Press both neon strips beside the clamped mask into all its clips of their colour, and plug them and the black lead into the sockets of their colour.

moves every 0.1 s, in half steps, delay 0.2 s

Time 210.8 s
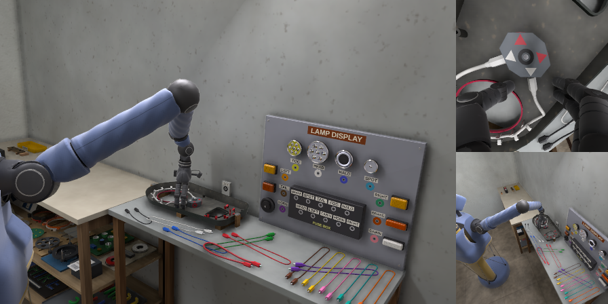C516 R457693707496600498492498400073t500455674i515547677m485554678e465550612

Rt500494502i500497501m500502501
R496514498t500491501i500500501m500507501
R498512498t500489501i500501501m500507501
R498508498t500488501i500503501m500506500
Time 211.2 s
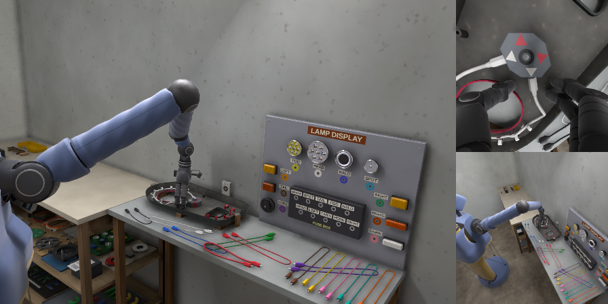C516 R457692708496600499492499400062t500457675i515544676m485538677e465550612

R496502500t500487501
R490490501502500502500t500487501i500504501m500503500
R476480502500504502500t500486501m500502500
R455472507498506502500i500503501m500502501
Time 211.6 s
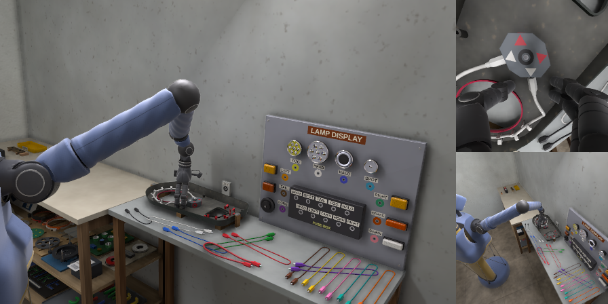C516 R457692708496600499492499400066t500456675i515544677m485546678e465550611

R435472513496510502500t500494501i500503501m500503501
R427480511492516501500
R423486508490518503500t500505500m500501500
R423488508490520501500
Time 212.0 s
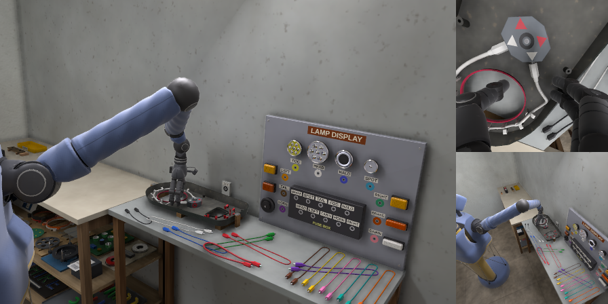C516 R450689709495600498485497401082t500444677i515548678m485548678e463548613

R423488510490520501500
R423486510490520501500
R425486511490518501500
R431488509492518499500
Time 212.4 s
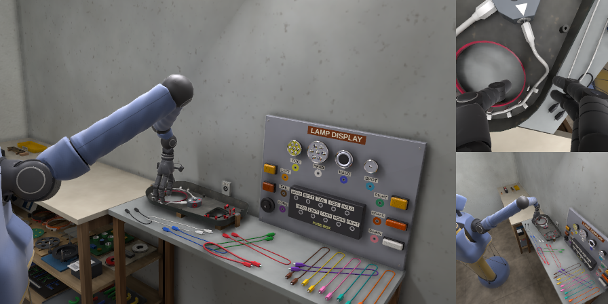C516 R433686712494599491471490405078t500449677i515549678m485549678e457547623

R443490506494514500500
R462492503496510502500
R478494500498506502500
R490496499
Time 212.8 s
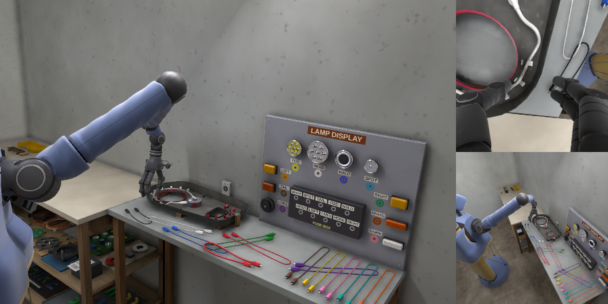C516 R418684714493599486458484411078t500449677i515549678m485549678e451545631

hold
R498498498500500500500
hold
R498500496
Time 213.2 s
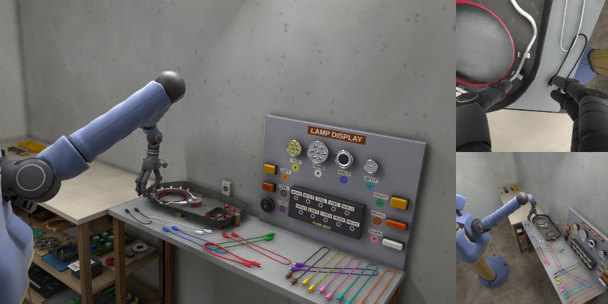C516 R415684715492599485456483412078t500449677i515549678m485549678e450545632

R500506496
R500512494
R498520494
R496522494
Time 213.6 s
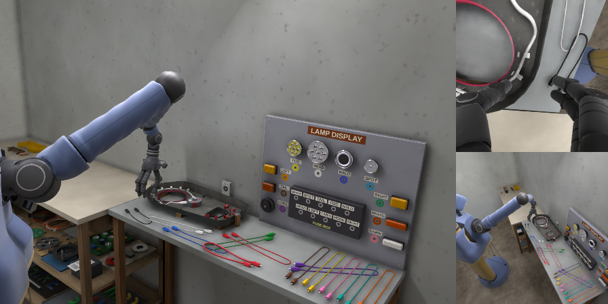C516 R415685715492598485456483412078t500449677i515549678m485549678e450546633

R494518494
R490510493
R487506491
R486504493
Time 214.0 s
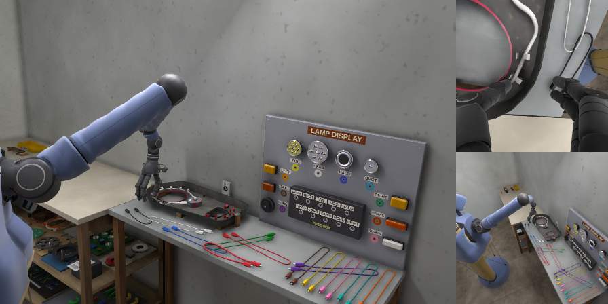C516 R415689714492599485456483412078t500449676i515549678m485549678e451548634

R492498495
R496490496t500503501
R500476498
R500466498
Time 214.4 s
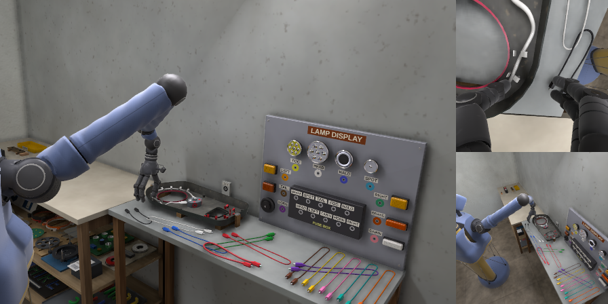C516 R414689713493599486455484412080t500447676i515549678m485549678e451548633

R498468498
R500480498t500499500
R500490498
hold
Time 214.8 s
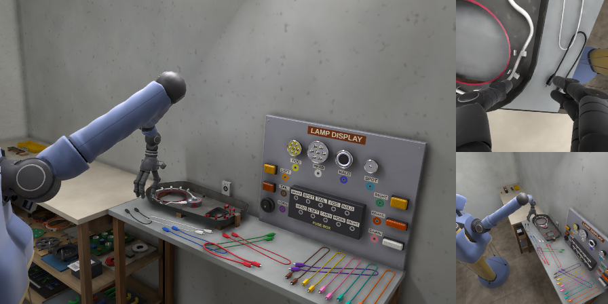C516 R414684713492599485456483412077t500450677i515549678m485549678e451546632

hold
R499498508500512500500
R500500522502526498500
R505500538504544498500
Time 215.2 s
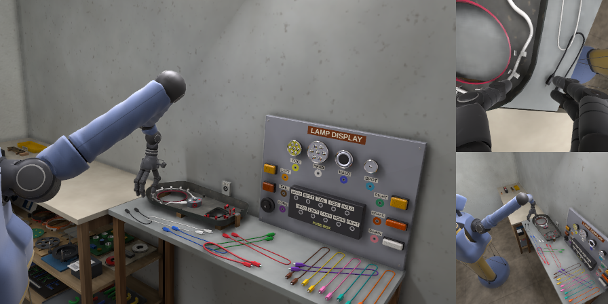C516 R414684713492598485456483412078t500449677i515549678m485549678e450545632

R508496553504560498500
R512494559504568498500
R512496561504570500500
R512494561506570502500
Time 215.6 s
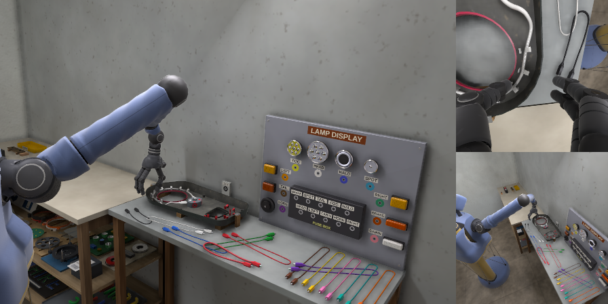C516 R415684722489599489430485430078t500449677i515549678m485549678e453550633

R510494561504570504500
R510494561504570506500
R512496561502570506500
R512496561501568508500
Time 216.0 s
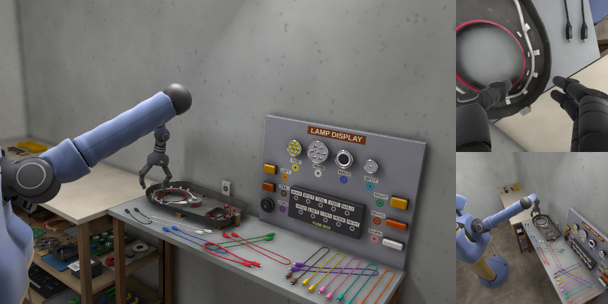C516 R418683736484599499404485475078t500449677i515549678m485549678e456558635

R510496561501568510500
R508500553501562510500
R507506545499550510500
R504514526501532508500
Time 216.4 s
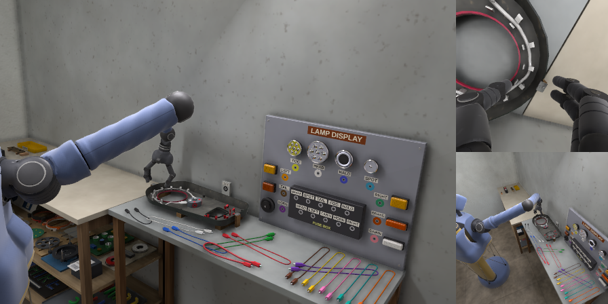C516 R421683751480598508406479527078t500449677i515549678m485549678e458565638

R501522512502516504500
R498520504
R496514502
R494506506
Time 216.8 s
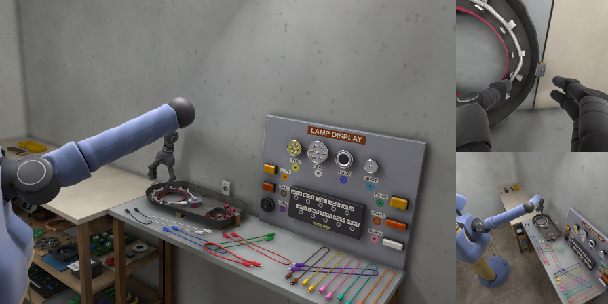C516 R422687758478597513418474551078t500449677i515549678m485549678e459571640

R491504509
R493502508
R496496502t500501500
R498482496
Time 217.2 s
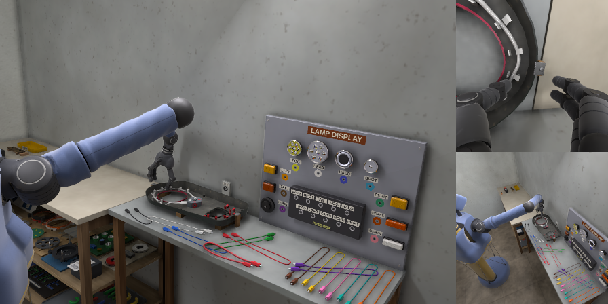C516 R421689759478597513418475551078t500448677i515549678m485549678e458571642

R500470494
R500468494
R498472494
R496482496
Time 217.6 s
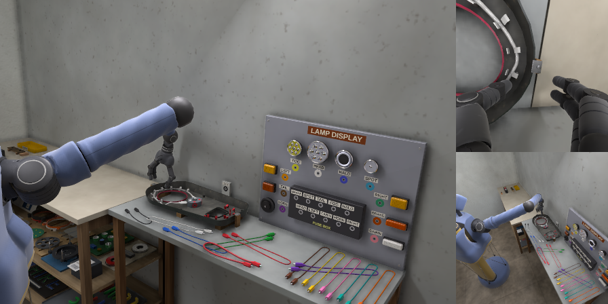C516 R421686760478597514418474551078t500449677i515549678m485549678e458570642

hold
hold
hold
R501496486500496498500
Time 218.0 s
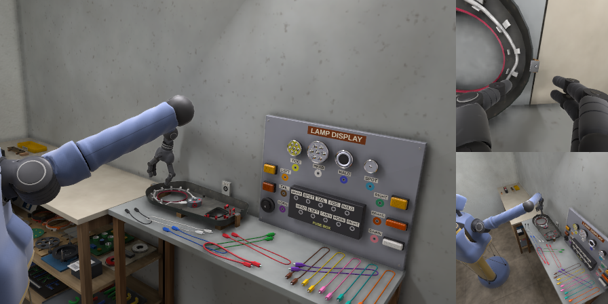C516 R421683759478597514418474551078t500449677i515549678m485549678e458569641

R504496470500492498500
R510496451500486498500e522510476
R513496431500478496500e531510462
R516496415500474494500e536510452
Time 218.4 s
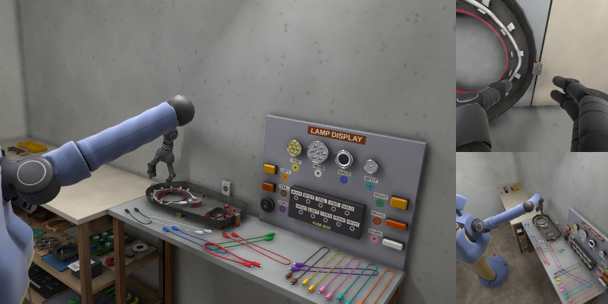C516 R422683757478597513416474548078t500449677i515549678m485549678e459569639

R517496409498472494500
R517496405496470496500
R517496405496470496500
R519498407498472496500
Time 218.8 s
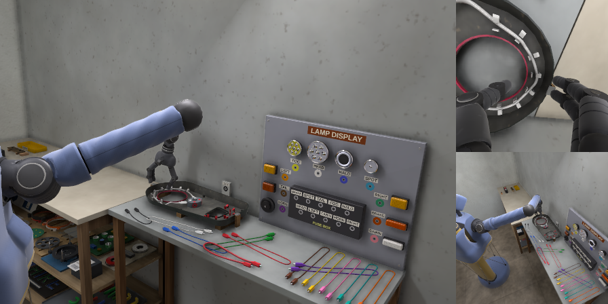C516 R425683740479597510408477532078t500449677i515549678m485549678e468571626

R519498409498472496500
R516496413496472496500e532534452
R514496419496476496500e529544458
R513498429496478498500e529556462
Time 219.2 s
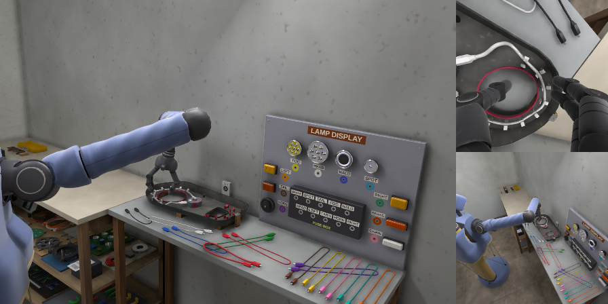C516 R430683720481598505403480511078t500449677i515549678m485549678e477576612

R510498443496482498500e522550472
R510496453496486498500
R507496456496488498500e511526481
R507496460496488498500e507506480
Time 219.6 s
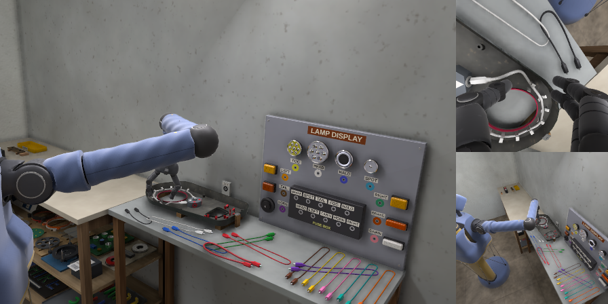C516 R432683705482598501402482495078t500449677i515549678m485549678e484589602

R506496466498490498500e503490482
R504496478498494500500e501488490
hold
hold
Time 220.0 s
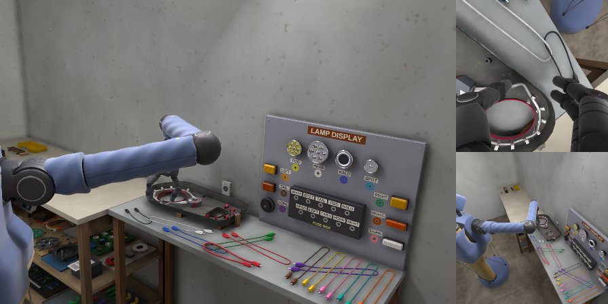C516 R434683697483598498402483486078t500449677i515549678m485549678e486592597

hold
R496502498e498494502
R492508497e496484502
R488518497e494474504
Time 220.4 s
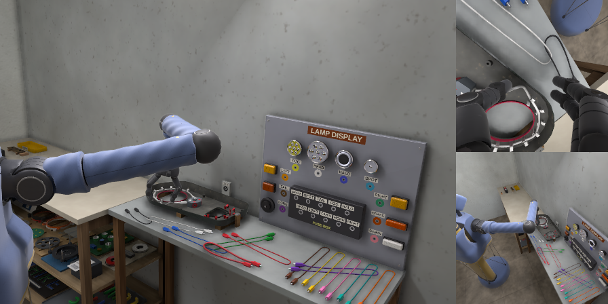C516 R434683696482598497403482486078t500449677i515549678m485549678e486591596

R488524499e491470507
R488522501e491476509
R490514503e491482511
R490506505e493482508
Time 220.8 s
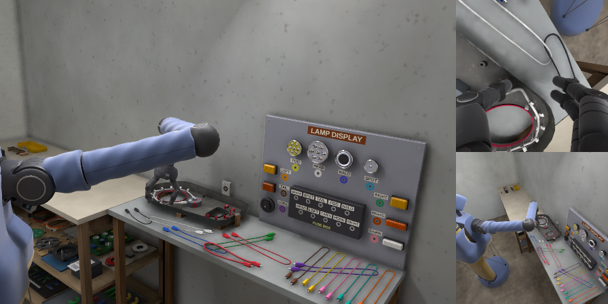C516 R433687696483598497403482486078t500449677i515549678m485549678e484585597

R490500505e491478509
R489498507e489476513
R489498507e489480513
R494498506e493490510
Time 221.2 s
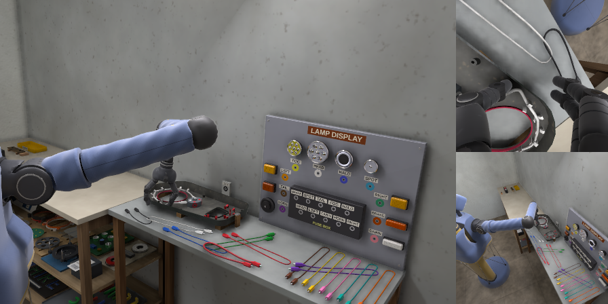C516 R431690697483598497403482486078t500449677i515549678m485549678e482579600

R494498502
R496498500
hold
Rt500503500
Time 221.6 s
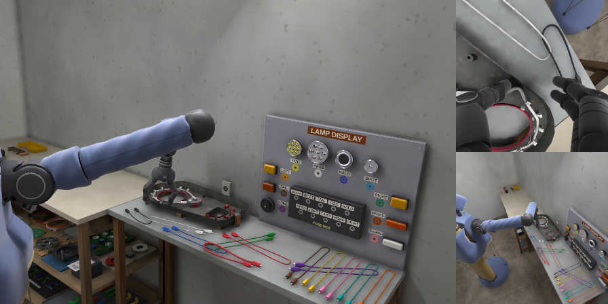C516 R430690699483598497403483486079t500447677i515549678m485549678e480575602

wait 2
R500494496t500504500
R505488492
R507476490
R507464490t500503500e493470489
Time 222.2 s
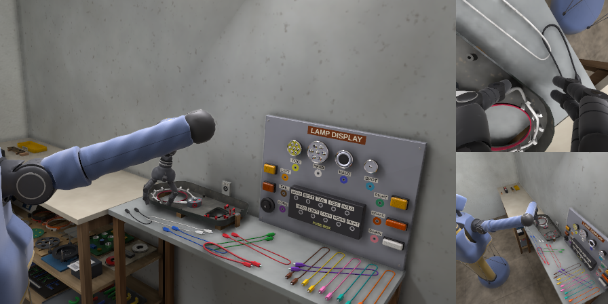C516 R430690699483598497403483486078t500448677i515549678m485549678e480575602

R506462494e484452493
R504470496t500499500e486460497
R500484498t500498500e492482503
hold
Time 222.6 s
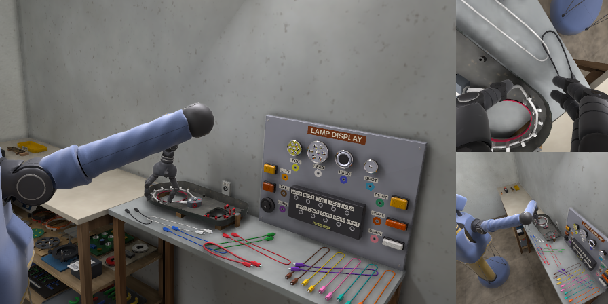C516 R432683697482598498403482486075t500451677i515549678m485549678e479569599

hold
hold
R504496498502492498500t500504497i500496498m500496498
R510496503504480496500t500510490i500488486m500488486
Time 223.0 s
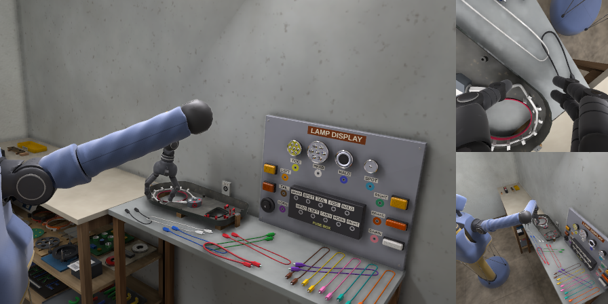C516 R432683698482598497403482486077t500450677i515549678m485549678e478566599

R520498507506464496500t500512485i500488485m500488485
R527500512508450495500t500512485i500489485m500489485
R535500515511440493500t500509490i500490492m500490492
R539498515511434493500i500489497m500489497
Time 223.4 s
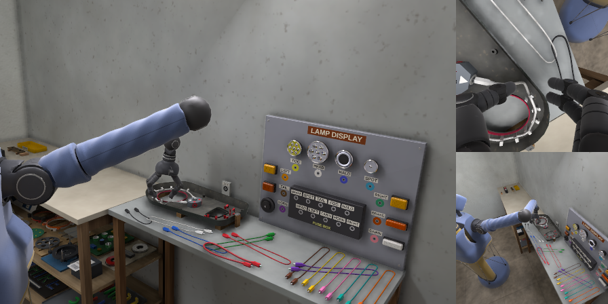C516 R435683699485599497407485466053t500461665i515537665m485537665e476563600

R539500515511432493500t500503499i500494499m500494499
R539500517511430493500t500502500i500495500m500495500
R539500517509430491500t500505501i500495500m500495500
R539498515507430490500t500508501
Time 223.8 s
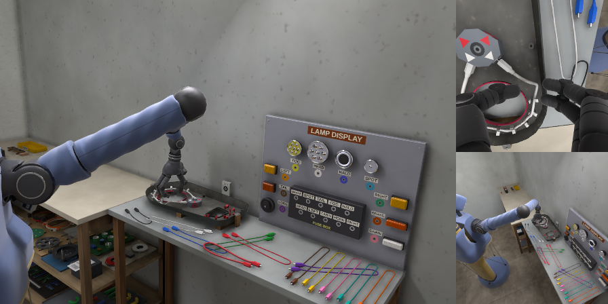C516 R444683703491600498435493424036t500468658i515527660m485527660e472556603

R537498513505436492500t500506499i500498499m500498499
R531498512505444492500t500502500i500499500m500499500
R523498508502458494500t500501499i500497499m500497499
R514498503502476496500t500505497i500493498m500493498
